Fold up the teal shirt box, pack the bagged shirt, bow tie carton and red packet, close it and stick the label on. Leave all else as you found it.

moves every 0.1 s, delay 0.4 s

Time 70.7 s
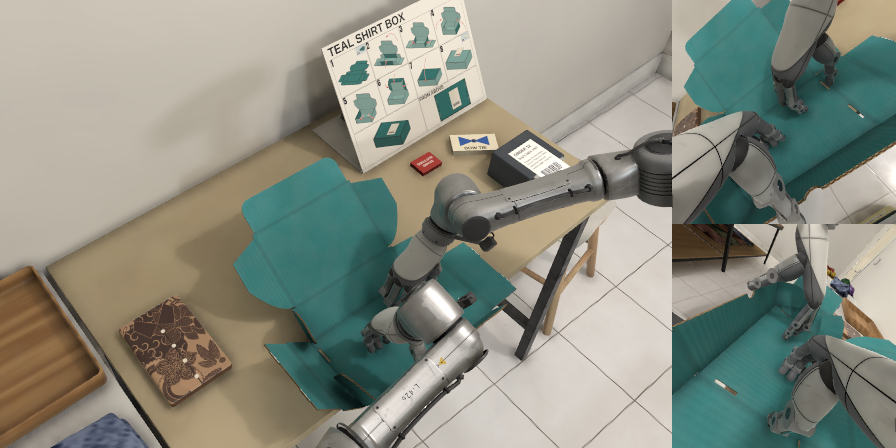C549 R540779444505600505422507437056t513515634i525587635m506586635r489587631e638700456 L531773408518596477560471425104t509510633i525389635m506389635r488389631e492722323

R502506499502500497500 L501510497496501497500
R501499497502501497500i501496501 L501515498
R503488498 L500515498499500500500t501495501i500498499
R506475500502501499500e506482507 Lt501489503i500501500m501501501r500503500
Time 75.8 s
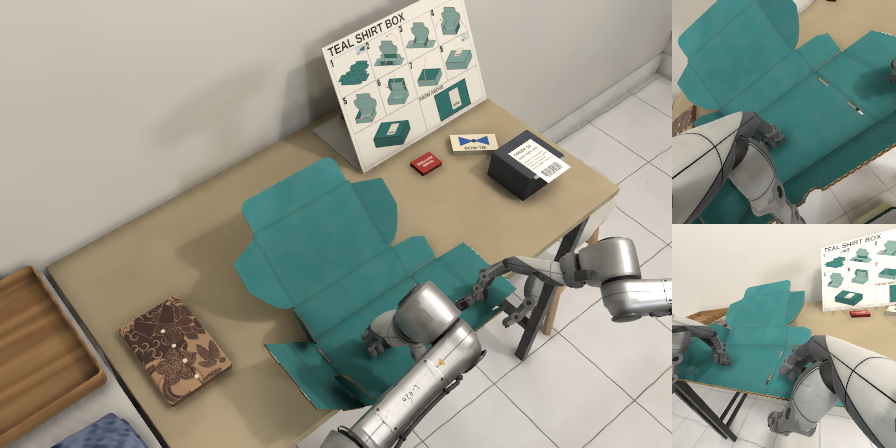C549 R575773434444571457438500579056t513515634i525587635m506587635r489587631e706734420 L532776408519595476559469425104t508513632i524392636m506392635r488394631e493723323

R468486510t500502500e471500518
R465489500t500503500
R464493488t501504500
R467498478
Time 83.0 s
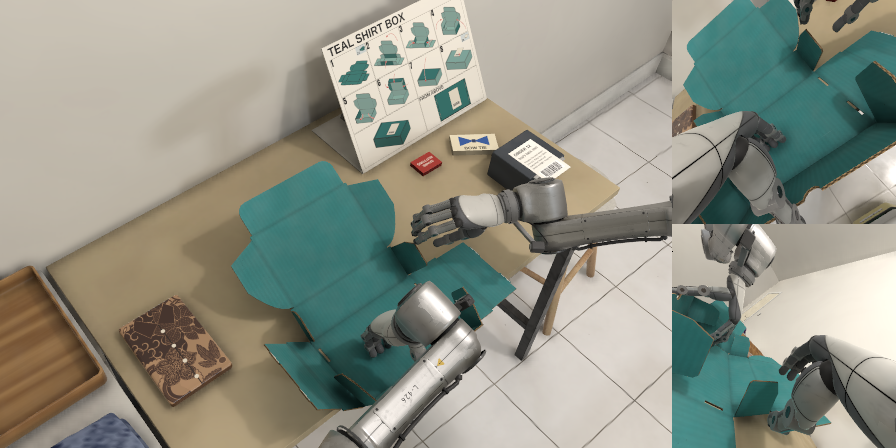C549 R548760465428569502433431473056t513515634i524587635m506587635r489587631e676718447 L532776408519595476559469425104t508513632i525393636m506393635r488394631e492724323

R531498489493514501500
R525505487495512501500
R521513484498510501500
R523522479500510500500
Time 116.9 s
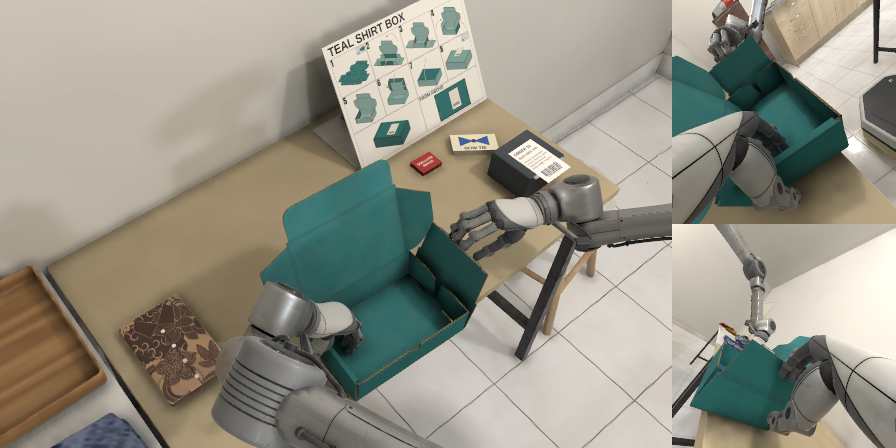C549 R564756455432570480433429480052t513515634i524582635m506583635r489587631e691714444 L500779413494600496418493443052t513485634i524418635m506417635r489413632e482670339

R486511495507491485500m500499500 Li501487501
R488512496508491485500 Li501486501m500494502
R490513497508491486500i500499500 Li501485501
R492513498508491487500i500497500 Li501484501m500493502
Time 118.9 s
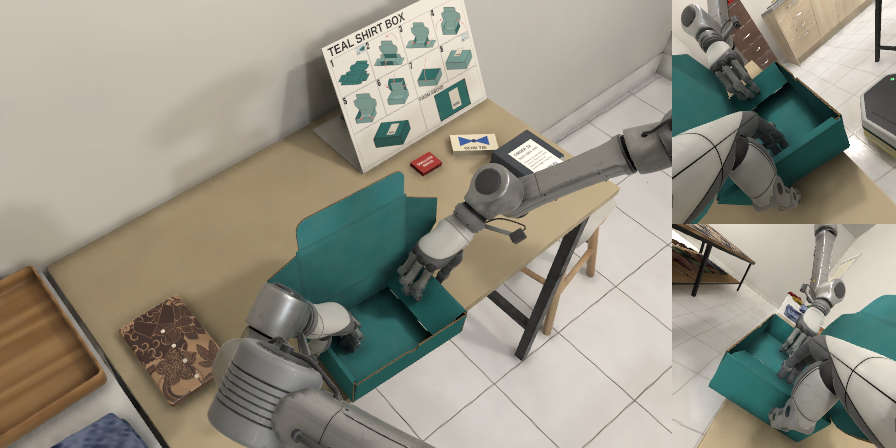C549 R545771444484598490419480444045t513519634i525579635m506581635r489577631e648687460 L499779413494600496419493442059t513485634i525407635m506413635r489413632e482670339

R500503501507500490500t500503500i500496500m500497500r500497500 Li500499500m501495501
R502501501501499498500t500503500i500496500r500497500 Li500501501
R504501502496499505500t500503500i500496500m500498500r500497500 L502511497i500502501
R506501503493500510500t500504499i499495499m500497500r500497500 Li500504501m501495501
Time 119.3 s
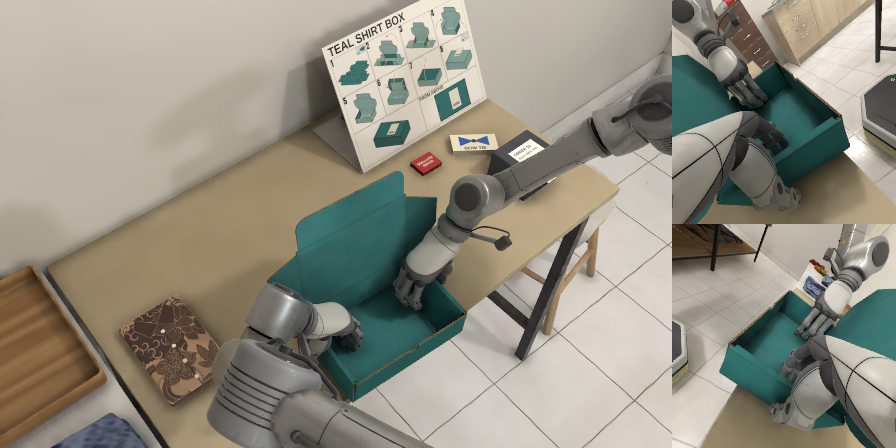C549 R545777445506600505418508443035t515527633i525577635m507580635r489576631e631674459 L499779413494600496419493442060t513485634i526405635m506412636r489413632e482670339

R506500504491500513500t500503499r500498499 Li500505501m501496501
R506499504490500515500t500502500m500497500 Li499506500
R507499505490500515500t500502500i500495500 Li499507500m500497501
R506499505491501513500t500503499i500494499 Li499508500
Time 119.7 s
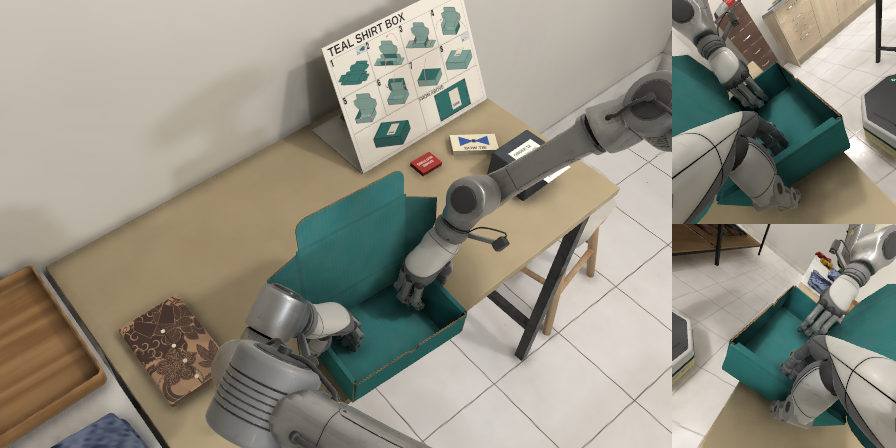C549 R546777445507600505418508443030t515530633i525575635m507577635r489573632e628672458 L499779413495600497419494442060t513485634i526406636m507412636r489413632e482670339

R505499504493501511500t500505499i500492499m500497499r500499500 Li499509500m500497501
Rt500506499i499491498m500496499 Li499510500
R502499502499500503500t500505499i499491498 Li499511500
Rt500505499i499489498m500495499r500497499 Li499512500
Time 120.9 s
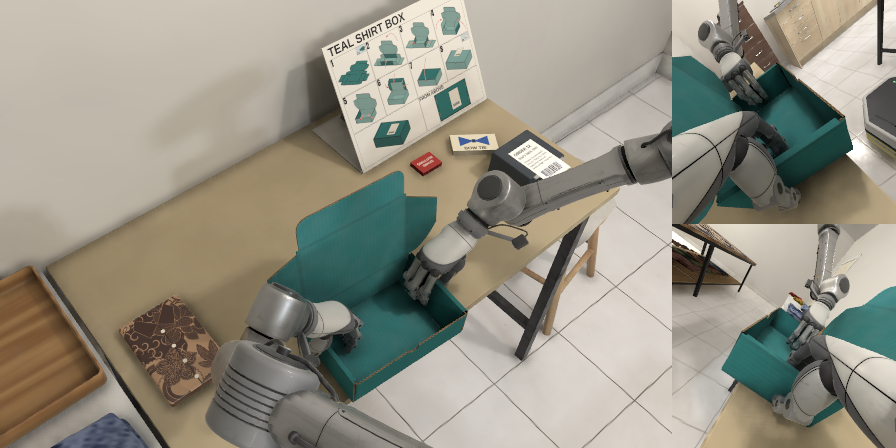C549 R547777446480597487421476444020t516536632i525572635m507573635r489573631e650693459 L499779414496600497419495442053t513485634i524422635m507410636r489413632e481671338

R502498503499500500500t501518494i499484496m500492498 L499512493497501505500m500504500
Rt501518493i499483495r500496499
Rt501519493i498482495m500491497 L498513494m500506500
Rt501519493i497481494 L498513494497500502500
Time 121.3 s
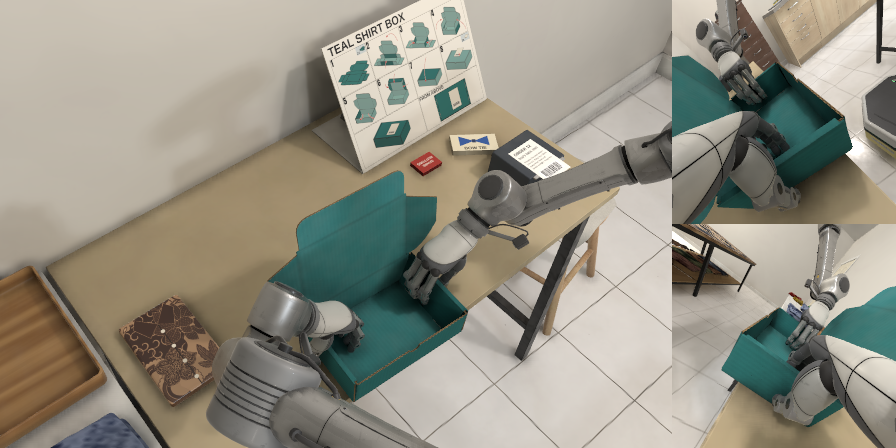C549 R547777446480597487421476444019t516537633i525572636m506573635r489573631e650693459 L500779414495600497419494442057t513485634i525414635m507410635r489413632e481670339

Rt501520492m500490496 Lm500506501
Rt501522491i498480493
Rt502523490r500495499 Li502501501m501503501
Rt502523490i498479493m499490496
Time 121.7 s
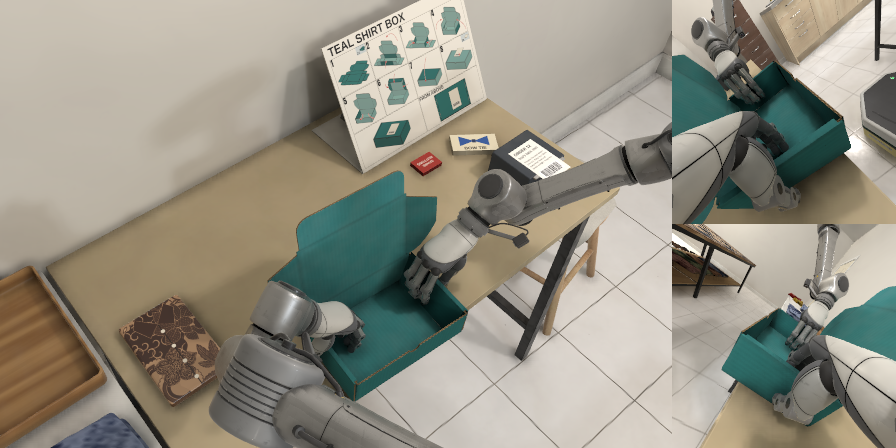C549 R547777446480597486421476444019t517538632i525572636m507573636r489573632e650693459 L500779413493600496419492442057t513485634i524413635m506411635r489413632e482669339

Rt502524490m499489496
Rt502525489i497478492
Rt502526488r500495499 Li502501502m500502501
Rt502528487i497477492m500488496r500495499 Lm500501501
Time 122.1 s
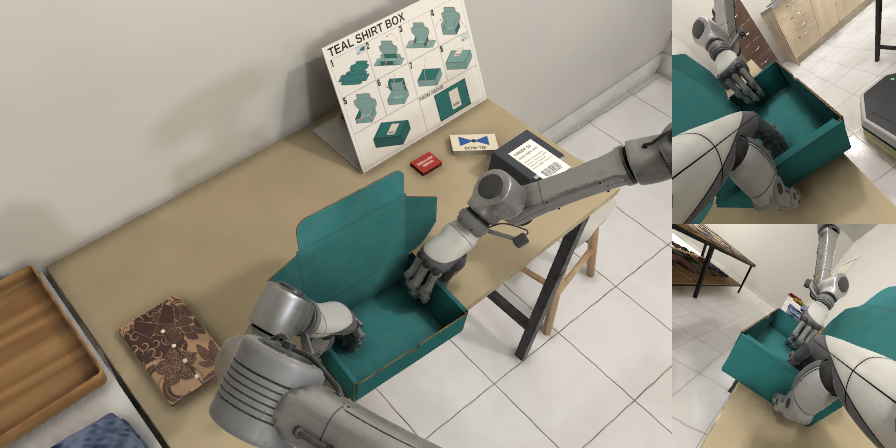C549 R547777446480597486421476444018t517538632i525572636m507573635r489573631e650694459 L500779413493600496419492442055t513485634i524413635m506414635r489413632e482669340

Rt502529487
Rt503529486i497478492r500495499
Rt503530486i497479492m499490497 Lm499500500
Rt503530485
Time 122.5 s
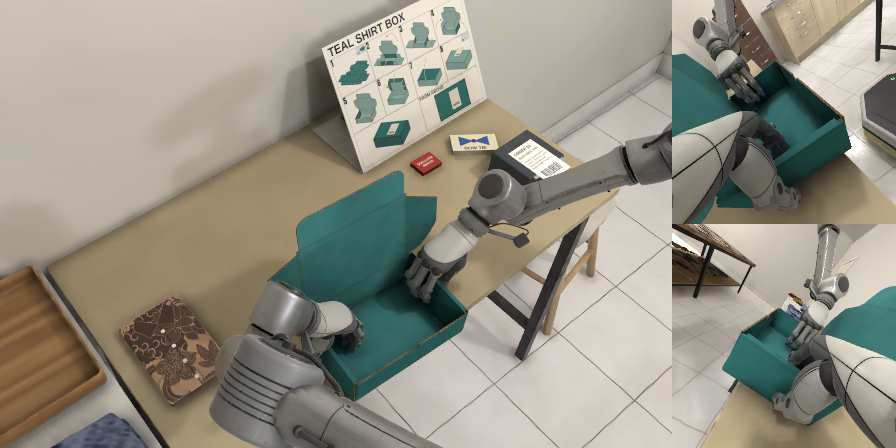C549 R548777447480597486421476444014t517539632i525569635m507570635r489571631e650694459 L500779413493600496419492442055t513485634i525413635m507415635r489413632e482669340

Rt503530485m499491497r500497499
Rt503530485i496480493 Li502501500m500499500
Rt502529485m500492497r500497499
Rt502529485
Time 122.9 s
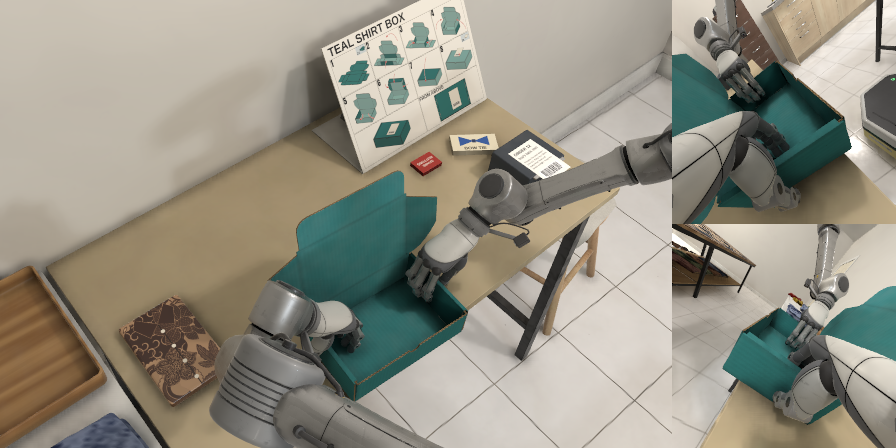C549 R548777447480597486421476444009t517541632i526566635m507566634r489568631e650694459 L500779413494600496419492442055t513485634i525413636m507415636r489413632e482669340

Rt502530485m500491497 Lm500498500
R499498499500500501500t502531485i498482493 Li501501501
R499498499498500504500t502531485 Lm500497500
R499498500496500506500t502531484m499491496
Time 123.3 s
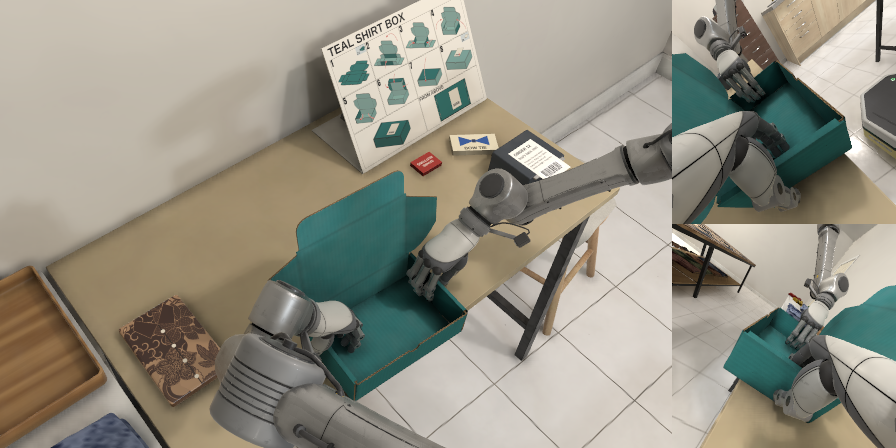C549 R548777447480597486421476444004t517543632i524562635m507563634r489565630e650694459 L500779413493600495419492442055t513485634i525413635m506415635r489413632e482669340

R499498500496500506500t502531484
R499498500496500506500t502531484
R499497499495500507500t502531484
R499497499495501507500t502531484
R499497500495500507500t502531484
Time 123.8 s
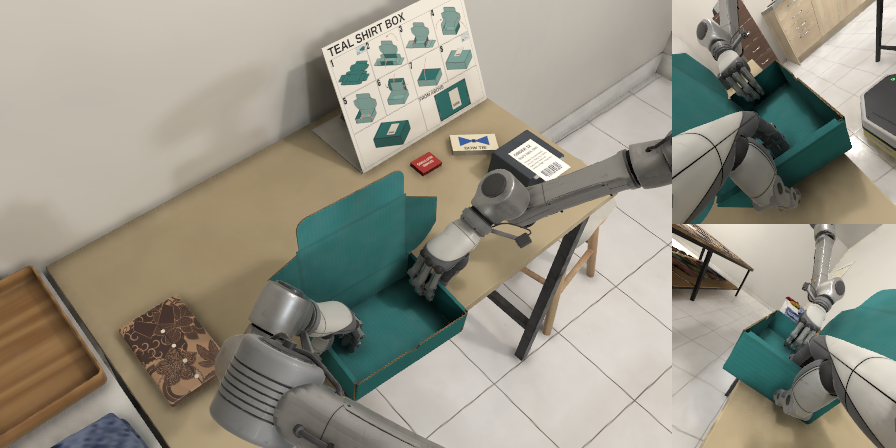C549 R548777447477596484422472445004t517543632i524562635m507563635r489565630e652697458 L500779413493600495419492442056t513485634i525413635m506414635r489413632e482669340

R499497500496500507500t502531485 Lm501499501
R499497500497500506500t502532484
Rt502532484i498483493r500498500
Rt501532484
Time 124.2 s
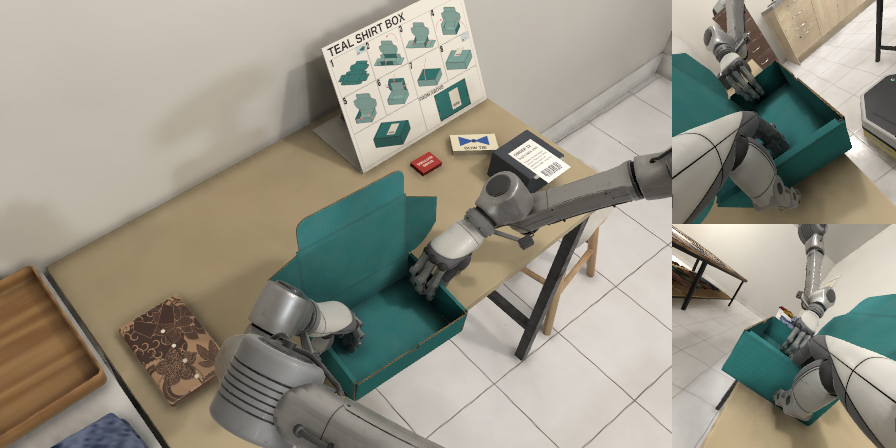C549 R548777447468592478424461447004t517542632i524562635m506563635r489565630e655702457 L500779413494600495419492442056t513485634i525413635m506413635r489413632e482669340

Rt501532484
Rt501532484i497484494r500497499
R500497499t501532484
Rt500528487i498486495m500493496 L499510494i501502501
Rt499522491i499489497m500495497r500499500 L498501494
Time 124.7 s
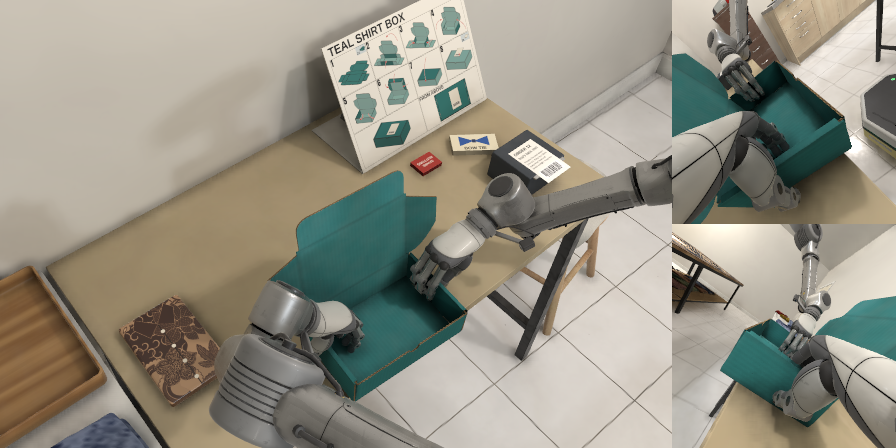C549 R548777447465591476426458448005t517541633i525562635m506562635r489565631e657705456 L499779413493600496419492442056t513485634i525413635m507413635r489413632e482669339

Rt498518493i499492498m500496498 L496487494499501502500e498491497
Rt498515495i498494499m499496498 L495465495501501499500m500501500e493482487
Rt497513496i499495499m499496498 L496451496503500496500
Rt497511497 L501453497505497494500i499500500m499501500
Rt497510497m500496498 L506464499506493492500i499499499
Rt496509496i499495498m500497498 L510475501507489491500
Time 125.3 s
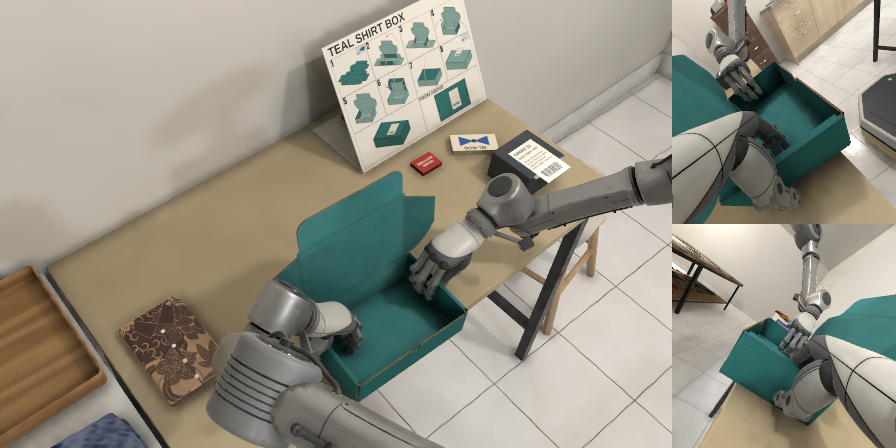C549 R547777447465590476426457448005t517541633i526562635m507563635r489566631e657705456 L499777412493600495419491442057t513485634i526413636m507412636r489413632e481667338

Rt496509497i499496499 L512483502508486491500
Rt496509497 L514487503508485491500
Rt496509497 L517489503508484492500
Rt496509497i500497499 L520493505507484494500
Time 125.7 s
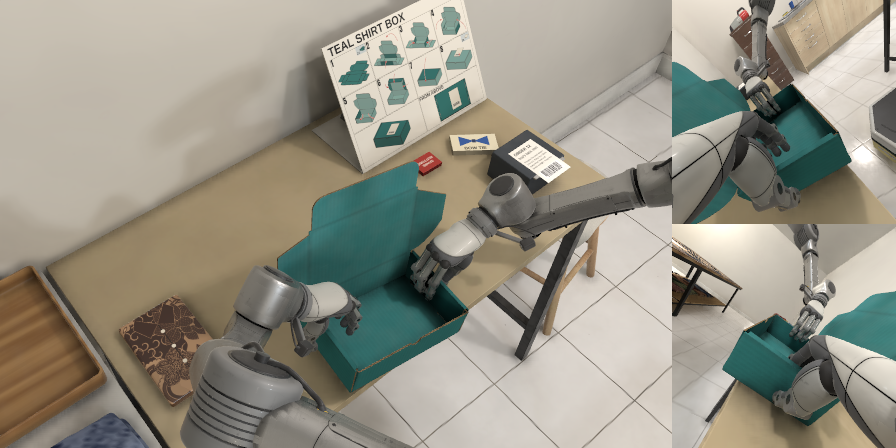C549 R548776447463589474427455449006t517541633i525563636m506563635r489565631e658706455 L499759412501600502421502438055t513485634i525415636m506413636r489413632e477658328

Rt496509497 L522497506507483496500t501495500
Rt496510496 L524499508507483497500t502489500
Rt498511496i499495498m500499500 L525500509507483497500t503482500
Rt501514496 L527501510507483496500t504476500
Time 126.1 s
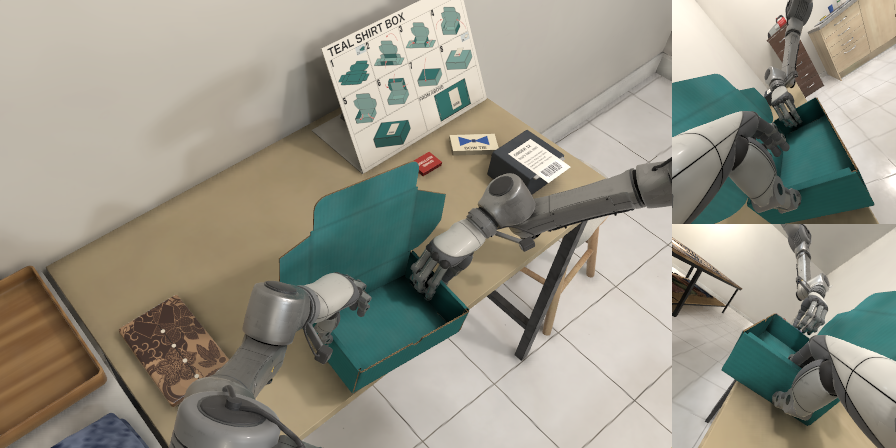C549 R548776447463589474427455449006t517540634i525562636m506563634r489565631e658706455 L505753414511598514437518424060t512489634i525414635m506413636r489413632e473662317

Rt502516496 L528501511508483496500t505472500
Rt502519496 L530501512508483496500t506465499
Rt503522495 L532502513508482496500t507457498e509557501
Rt503525495 L534503514507482495500t508450497
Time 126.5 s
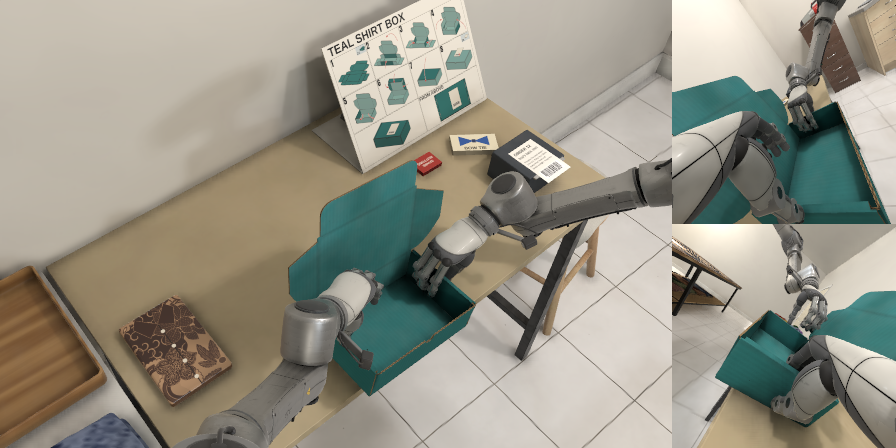C549 R549776448463589475427455449011t516532635i525559635m506561633r489564631e658705455 L513751417509596525459527413074t510504633i525414635m506413636r489413632e471670310

Rt504530494 L535505514506481495500t509448497
Rt505536494 L535507514504480495500t509446497
Rt506540495 L535508513503480495500
R501501501499500500500t506543495 L497500502501503500500t508450500i500489500m500489499r500489500e498496496
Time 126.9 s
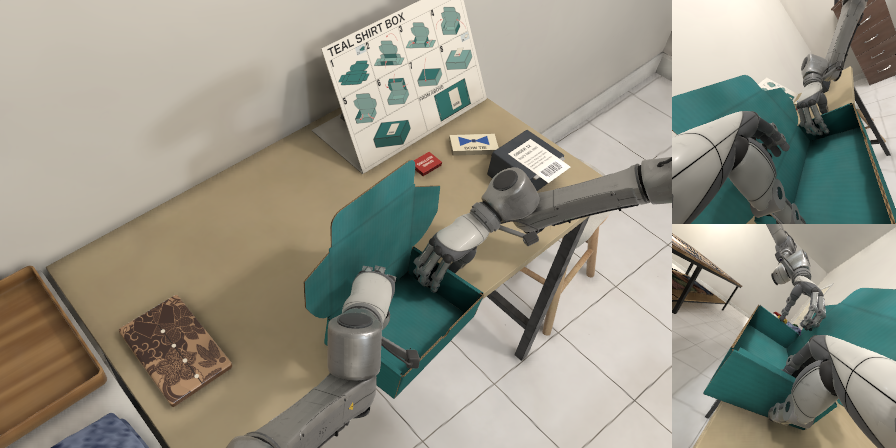C549 R549774450463590476426456449021t514522636i524556633m506561634r489564631e659704456 L519751419504595531478531408083t508513632i525414635m506413636r489413632e472682309

Rt507547495 Le494489486
Rt506543495 Lt507457498
Rt505538494 Li500497500
Rt505538494
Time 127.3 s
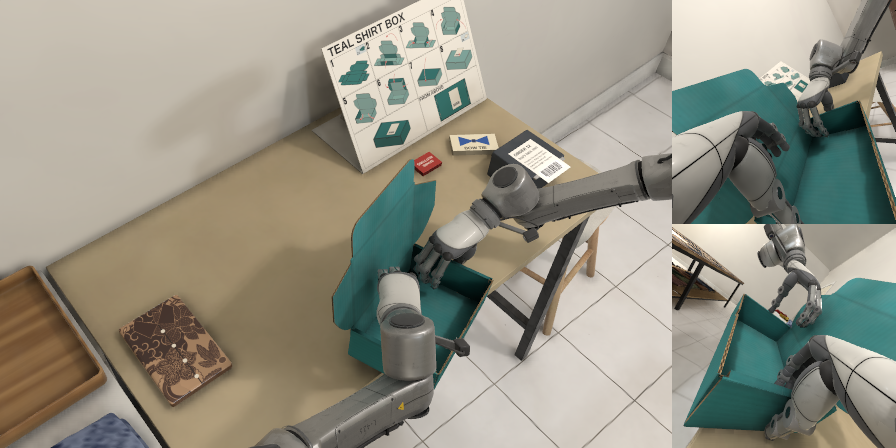C549 R549774451464591478426458447040t511502635i524556633m506561634r489564631e658703456 L529752419497596528504528404088t508518630i525414635m506413636r489413632e475691316

Rt505539494
Rt505539494 Lt506465497
Rt505539494
Rt505539494
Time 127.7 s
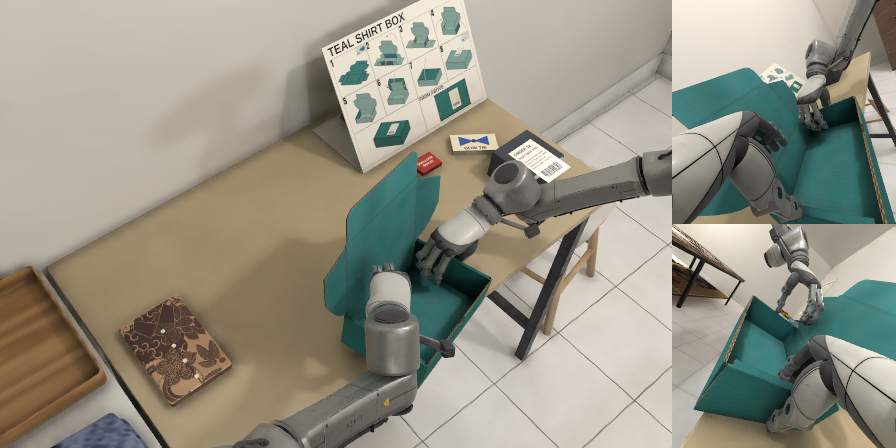C549 R551775454465592479425460447032t512511636i524556633m506561634r489564631e659701457 L525751419497596527494527404081t510499634i525403635m506402635r489402632e473684313

Rt505539494 Lt506466498
Rt505539494
Rt505539494 Lt506467498
Rt505539494
Rt505539494 L505501504
Rt505539494
Rt505539494
Rt505539494 Lt506466498
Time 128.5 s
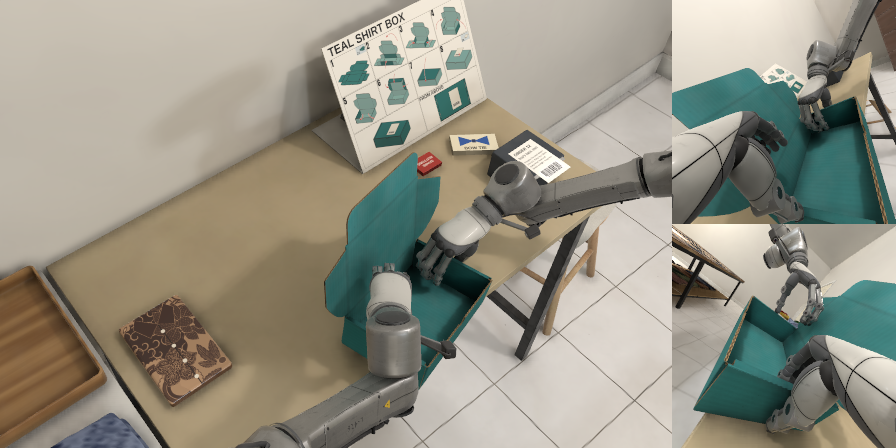C549 R551775454465591479425459447032t512510636i524556633m506561634r489564631e659702457 L525751418497596527494527404082t510501634i525402636m506402635r489402632e473685313

Rt505539494
Rt505539494
Rt505539494
Rt505539494
Rt505539494 Lt506467499
Rt505539494
Rt505539494
Rt505538494
Rt505538494
Rt505538494
Rt505538494
Rt505538494
Rt505538494 Lt506464498
Rt505538494
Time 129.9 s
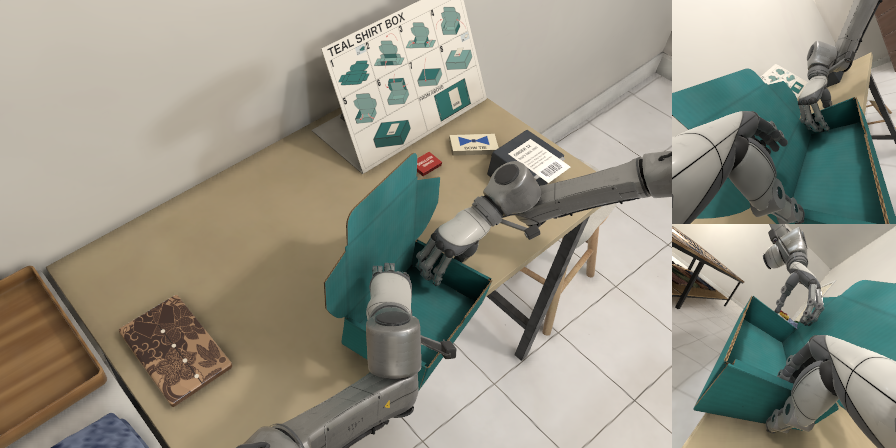C549 R551775453465591479425459448032t512511636i524556633m506561634r489564631e659702457 L525751418497596528494528404083t510502633i525402636m506402635r489402632e473685312

Rt505538494
Rt505538494 Lt506464498
Rt505538494
Rt505538494 Lt506464498
Rt505538494
Rt505538494
Rt505538494
Rt505538494 Lt506463498
Rt505538494
Rt505538494
Rt505538494
Rt505538494
Rt505538494 Lt506463497
Rt505538494
Rt505538494 Lt506462497
Rt505538494
Rt505539494
Rt505539494
Rt505538494
Rt505538494 L505502505
R495498490499499500500t505538494 L503503506504500498500
R495498490500499499500t505538494 L500504507504502497500t506464497
R495498490500499498500t505539494 L498504508505503497500
R495498490500498498500t505539494 L498505508505503497500
R494498490500498498500t505538494 L497506508506503497500
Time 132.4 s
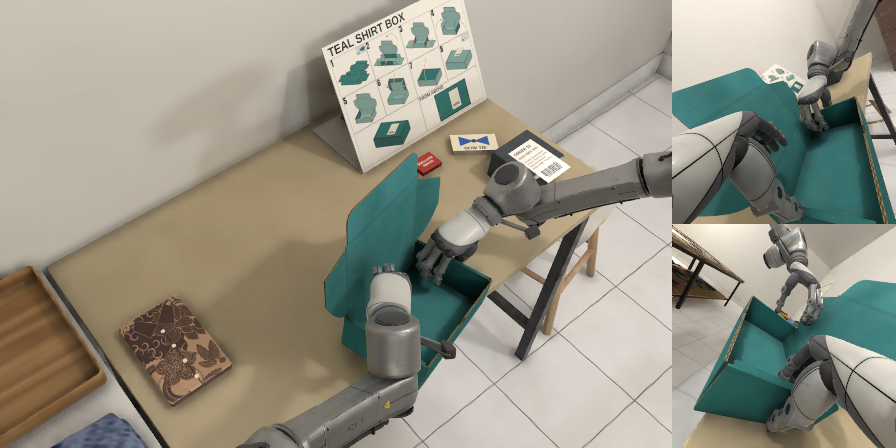C549 R551775453465591479425459447032t512511636i524556633m506561634r489564631e659702457 L525751418497596527494527404082t510501634i525402636m506402635r489402632e473685312

R494498490500498497500t505538494 L497506508506504496500
R494498489500498497500t505539494 L497506509505505496500
R494498489500497497500t505539494 L497506509505505496500t506465498
R495498490500497497500t505539494 L497506509506504496500t506466498
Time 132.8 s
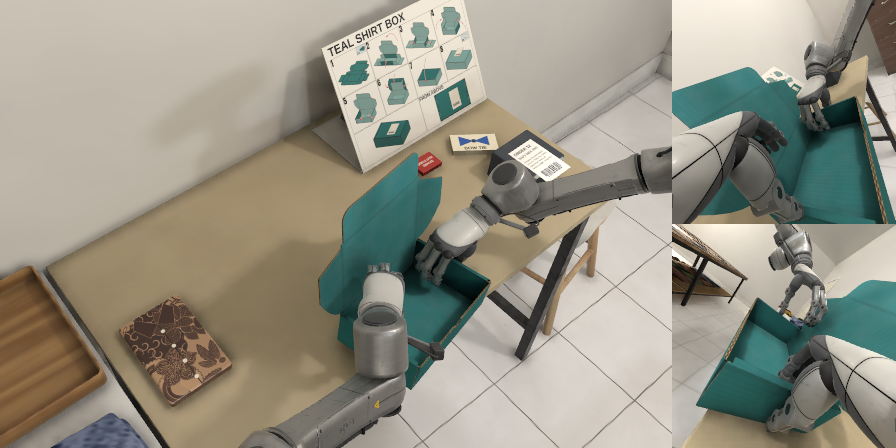C549 R551775453468593481425463445032t512511636i524556633m506561634r489564631e657700457 L522752420500596529490528405081t510500634i525402636m506402635r489402632e472685311

R495498490501498497500t505539494 L498506509506504496500
R495498490501498497500t505539494 L498506510505505496500
R494498490501498497500t505538494 L499506509505505496500
R494498491500498497500t505539494 L500505509505504496500t506466498
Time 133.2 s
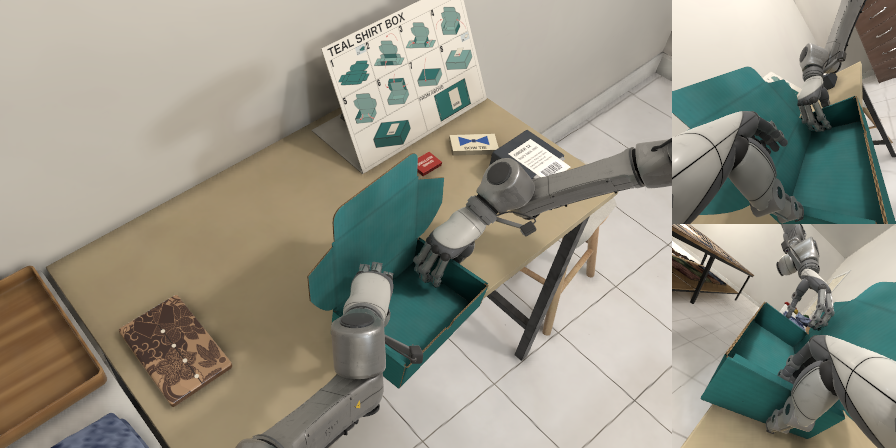C549 R550775453473595483424468443032t512510636i524556633m506561634r489564631e654697458 L519754421504595531485531406081t510500634i525402636m506402635r489402632e472686309

R494498491500498497500t505538494 L501505508504503496500
R495498492500498498500t505538494 L502504508504503496500t506467498
R495498492500498499500t505538494 L504503507504502496500
Rt505538494
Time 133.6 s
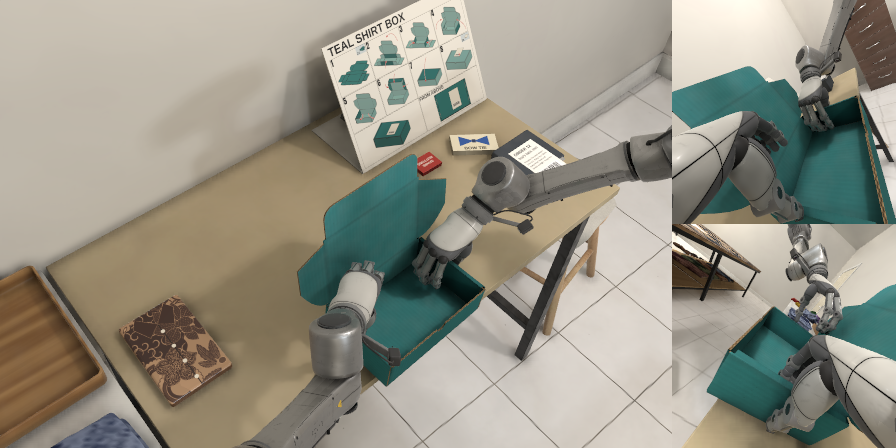C549 R550776452479597485424474440032t512511636i524556633m506561634r489564631e651693459 L515756424509594533478534409081t510500634i525402636m506402635r489402632e473689307

Rt505538494 L508501504503500498500
Rt505538494
Rt505538494 Lt505468499
Rt505538494
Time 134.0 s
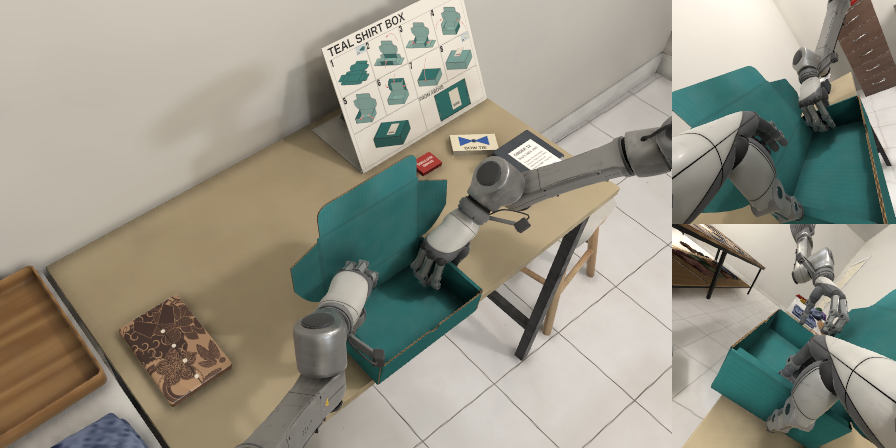C549 R550776452484598486424479438031t512511636i524556633m506561634r489564631e649691460 L512758425513593535474537411081t510500634i525402636m506402635r489402632e473691308

Rt505538494
Rt505538494
Rt505538494
Rt505538494
Rt505538494
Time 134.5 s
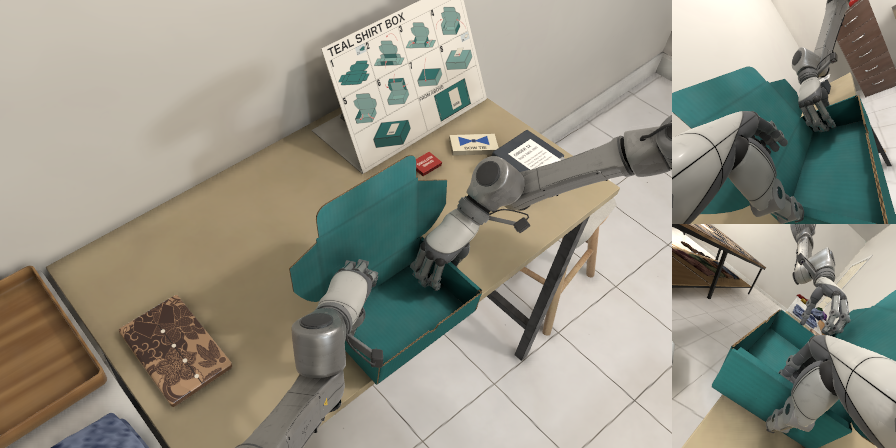C549 R550776452484598487424479438031t512511636i524556633m506561634r489564631e649691460 L512758426513593535473537411082t510501634i525402636m506402635r489402632e473691308

Rt505538494
Rt505538494
Rt505538494
Rt505538494
Rt505538494
Rt505539494 Lt504476501m500501501
R497498494t506541493i500499499 Lt501492501i500504500m500504501r500504500
R498498496t506541493 Lt501496501i500507500m500508501r500507500
R499498497500500500500t505538493 Lt500497501i500510500m500510500r500510500
R499497498t505534493 Lt501490502i500499500m500499499r500503500
R500497499t504530493 Lt501482503i500499500m500497499
R501498500t503527493 Lt502474503i499500500m500497499
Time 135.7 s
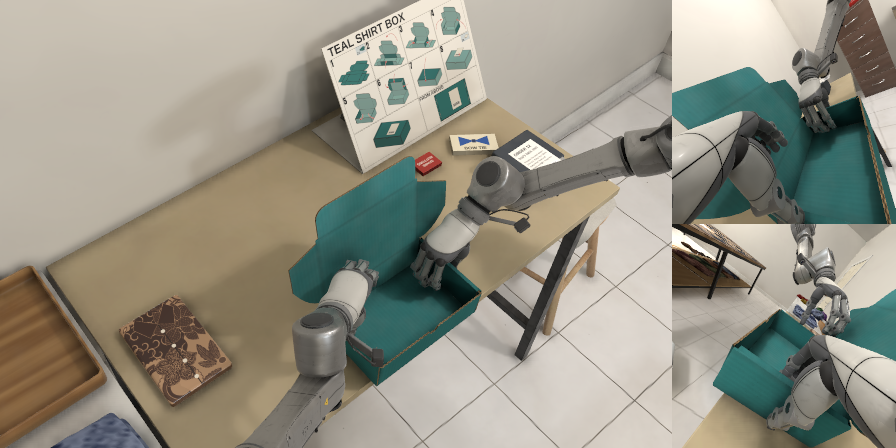C549 R550776452484598486424479438028t512514636i524555633m506561634r489564631e649691459 L512758426513593535473538411085t510504633i525403636m506403636r489403632e473691308

R501499500t503525494 L506498500t502473503i499504500m500501500
R501498500500500500500t503523494 L506491499t502474503
R501498499t503523494 L508487499503498498500t501477502
R501498499500501500500t503522494 L512488500503496498500t501479502
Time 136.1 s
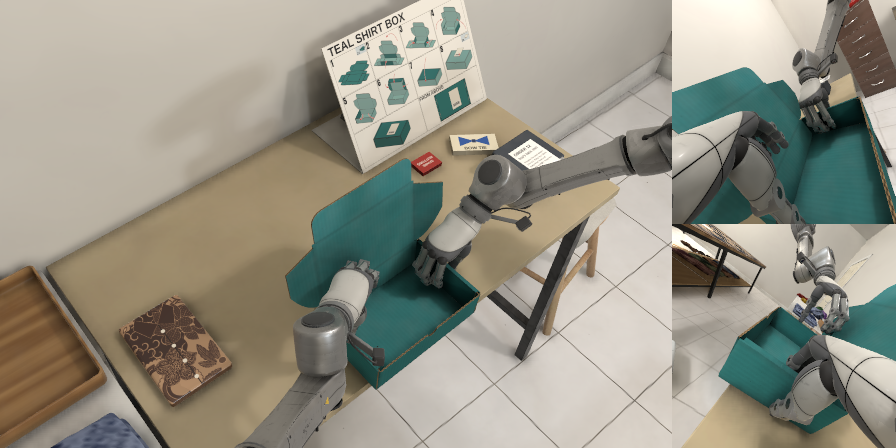C549 R551776453485598487424480439015t514527636i524555632m506561634r489564631e649691460 L512757426513593535473538411089t508513632i525407636m506407635r489410632e473691308

R500498499t503521494 L522489503502492499500t501480502
Rt502521494 L534489507502488500500t501484502i500498500m500499500
Rt503523494 L541492512502484500500t501487502i500496500m500498500e511522524
Rt503527493 L541496515502482500500t501484502
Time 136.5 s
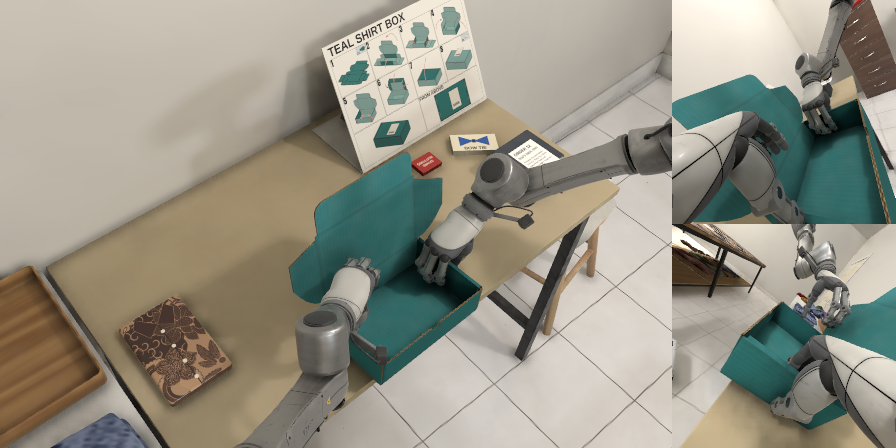C549 R553777455485598487423480439011t515531636i524555632m506561634r489564631e650691460 L513754425513592536475539411080t509506633i524411636m506408635r489409632e473690307

Rt504532493 L540499518501481499500t502480503m500498500
Rt505537493 L539501519502481498500t502475505
Rt506541493 L539503519502480497500t503472506
Rt506543494 L539505517503479497500t503469508e532538541
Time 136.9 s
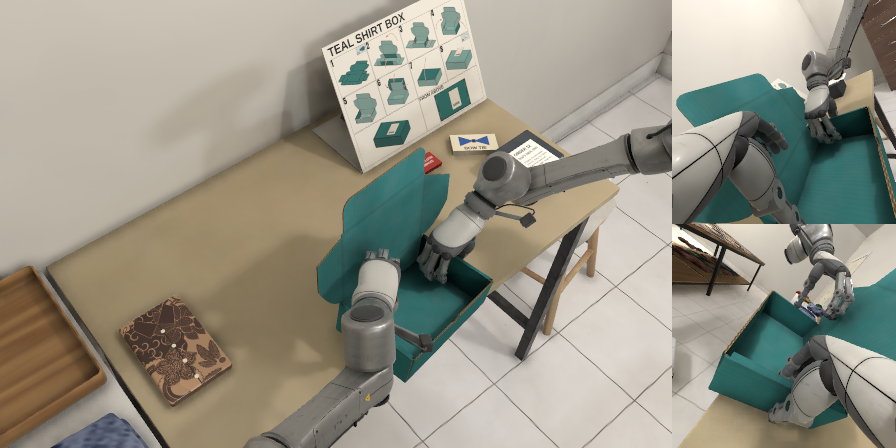C549 R554777456485598488423481440024t513518637i524555632m506561634r489564631e651691460 L524750427504593537491537408093t508517630i524409636m506407635r489409632e474691311

Rt506544494 L539506515504478497500t504464511i500501500
Rt504532494 L535508511503477497500t503474505i501500500
Rt501514496i499496499m500497499r499495498 L529506502500478498500t500491500i500502500m500502500r500501500
Rt500511496i498492497r500498500 L529505499498480499500t499504499i501501500r500502500e537523532
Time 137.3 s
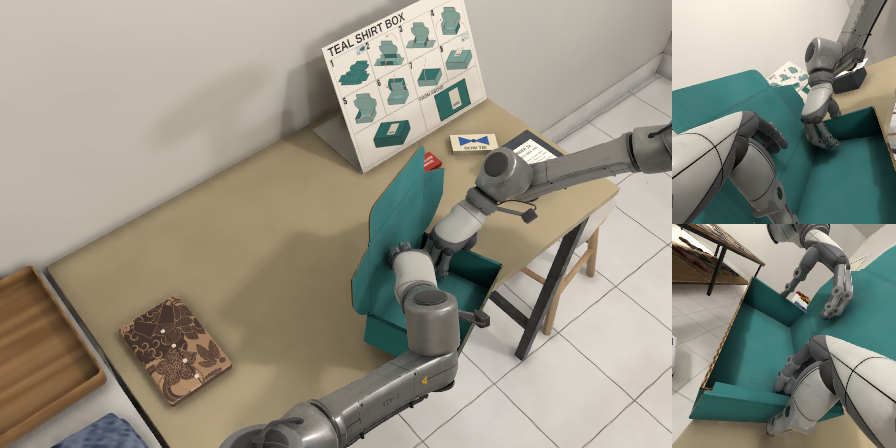C549 R555776459484598488423480439035t511507635i524555632m506561634r489564631e651691460 L536750431495595531512531406104t506531623i524408636m506405635r489409632e480697325

Rt500511496i498490496m500496498r500499500 L530506499497481499500t500502499i500504500m500505500r500504500e539519532
Rt500512496 L530507501496482498500t500499499i500504499m500505500e542518530
Rt500512497i499491497r500499500 L533511507497485499500t501493500i500504500m500505500e545517529
Rt500512496m500497499 L536515515498490500500t502490500e546513528
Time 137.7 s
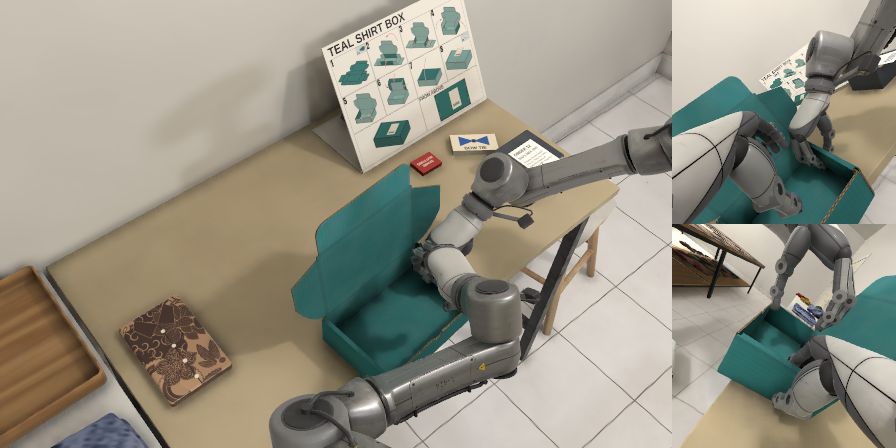C549 R553776455485598487423480439006t517539634i525560634m506562634r489565631e650691460 L549753435489595528540530413069t511493635i525408636m506406635r489409632e494710341

Rt500512496 L527512513499495500500t501494500m500502500
Rt500512496r500499500 L512505505t501495500
Rt500512496i498491496 L502500499t500496500i500503500m500502500
Rt500512496r500498499 Lt500499500i500500499m501500500
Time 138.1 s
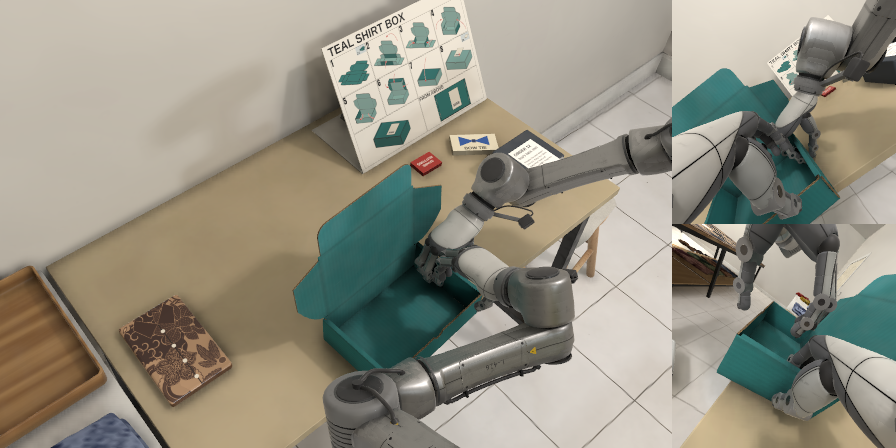C549 R553776455485598487423480439006t516538634i524559634m506561634r489564631e650691460 L560756436486597521558525423065t511493634i525413635m506411635r489412632e510718353

Rt500512496 Lt500499500i500499500
Rt499513496 Li500498500
R502499499t499513496
R502498498t499513496r500499500 L499499497m499500500
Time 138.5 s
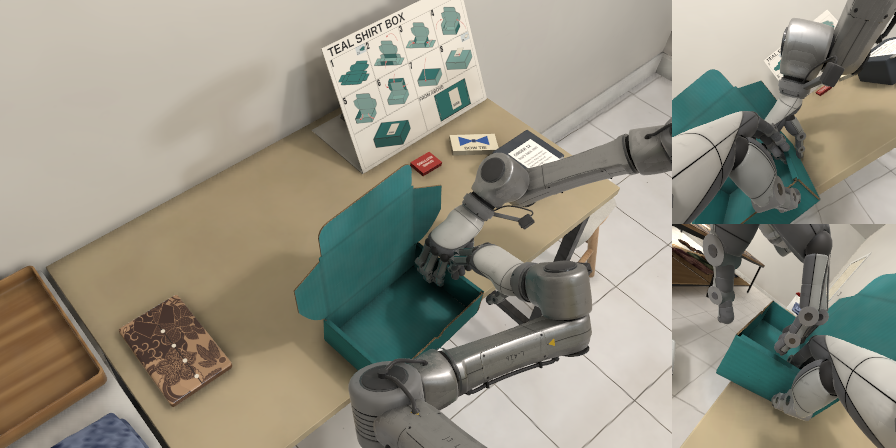C549 R553776455485598487423480439006t516537634i524558634m506561634r489564632e650691460 L567760440485597520562524425055t513485634i525415636m506414635r489413632e519720358

Rt499513496i499491496
Rt499512496
Rt499512496
Rt499512496
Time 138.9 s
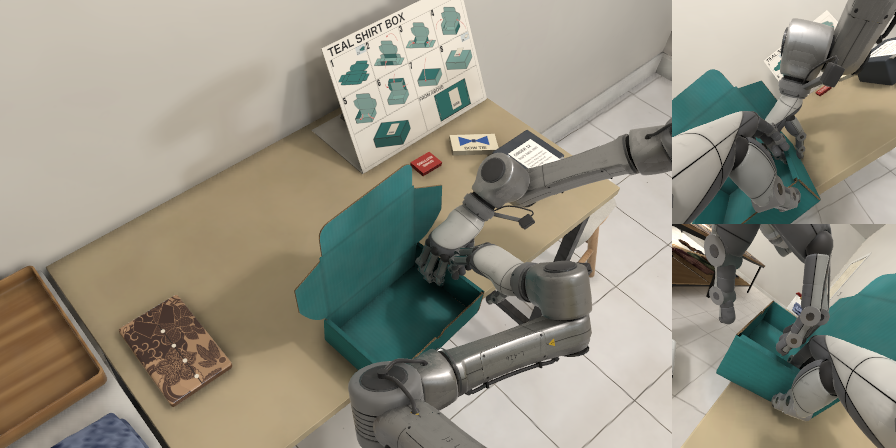C549 R553776455485598487423480439006t516537634i524558634m506561634r489563631e650691460 L567760440485597520562525425056t513485634i525413635m507413635r489413632e519720358

Rt499512497i499492497 L500500498499498500500
Rt498511497 L500503494498494499500
Rt498511497 L501506492497492499500
Rt498511497 L500509493498495499500
Rt498510497m500498499r500500501 L500511496499498500500
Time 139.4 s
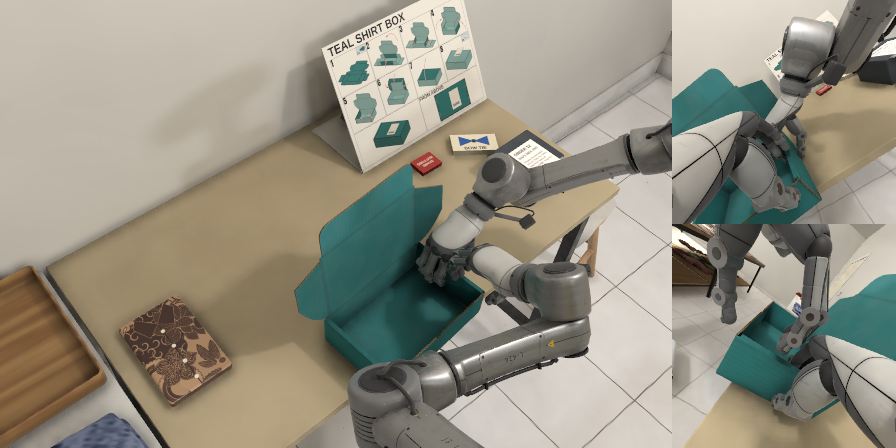C549 R553776455485598487423480439006t516537634i524558634m506561634r489563631e651691460 L567760439485597520562525425056t513485634i525413635m506413635r489413632e519720358

Rt498510497 L499513496
Rt498510497r500499500 L499515496e500504497
R500498499t498510497i499493497m500499500r500496499 L498519495i500503500e499504496
R500498499t498510497 L497523495i500506501e500507495
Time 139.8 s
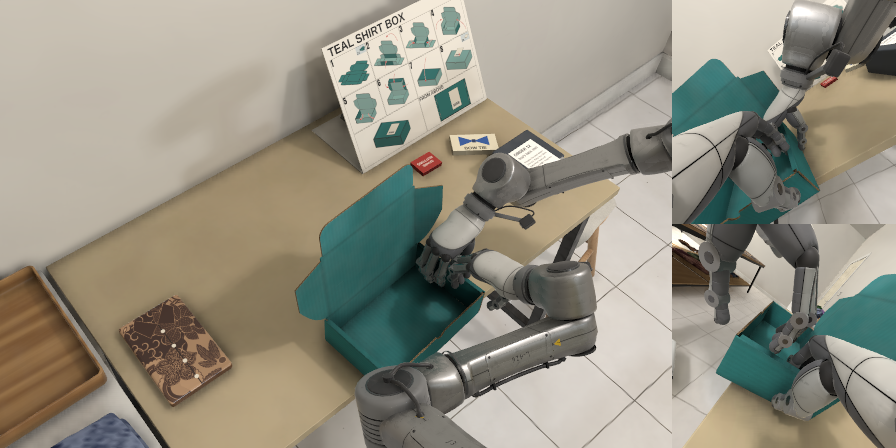C549 R553776455485598487423480439006t516537635i525558634m506561634r489563631e651691460 L567762437485598515568521430056t513485634i525413635m506413635r489413632e522723358

R500499499t498511497i498492497r500498499 L496528496i499509501e501509493
R500500499t498511497m500498499r500498499 L495531496i499512501e501509493
Rt498511497 L494530498
Rt498511497 Li498516502
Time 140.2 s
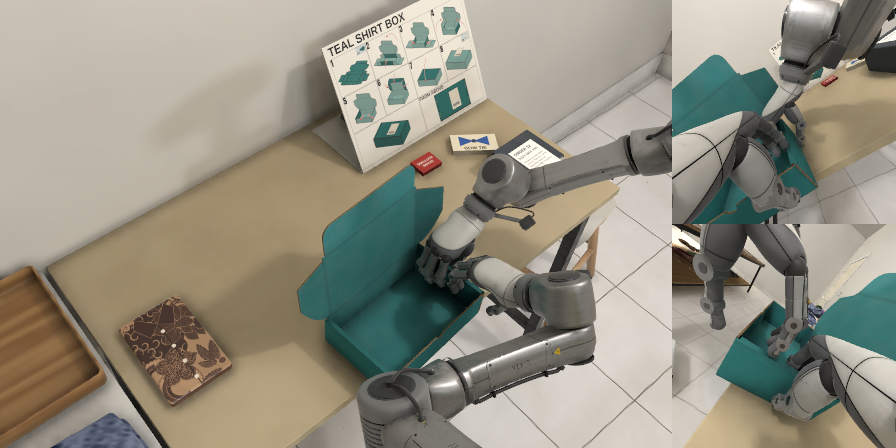C549 R553777455485598487423480439006t516536635i525558634m507561634r489563632e650691460 L568765436484597518568524431059t513485634i525407635m506413635r489413632e522724357

Rt498511497 Li498518502
R499500500t498511497 Li497520502
Rt499508498i500495498m500499500r500499500 L493522501i497523502
Rt500502500i500499500 L493507503i497525502
